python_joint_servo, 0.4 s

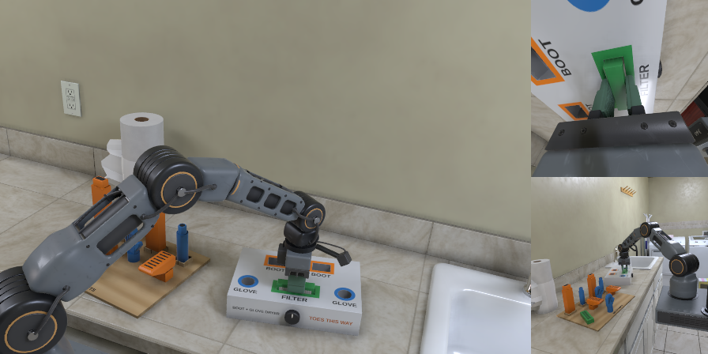R joints 36 48 73 0 59 41, 516 -331 80, 0 0 -100, -98 -22 0, 21. Torso joints 574. Base. Camera -450 -578 809, 85 30 -42, 36 -93 6
arm.servo_j([0.628, 0.830, 1.277, -0.004, 1.031, 0.722])
arm.gripper.move(0.021)
torso.move(0.574)
base.move(0.000, 0.000, 0.000)

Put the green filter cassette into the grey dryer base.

arm.servo_j([0.626, 0.831, 1.279, -0.009, 1.029, 0.725])
arm.gripper.move(0.038)
